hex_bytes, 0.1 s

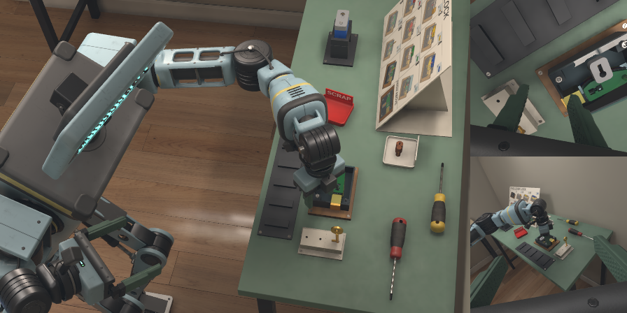R -273 1100 615, 78 28 56, 58 1 -81, 110. L 67 1442 918, 0 100 0, 83 0 56, 50. Base. Camera 2355, -7 81 59, 100 9 0

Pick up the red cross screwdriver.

8008008008008008000008008008008008008008BB7E48C4796
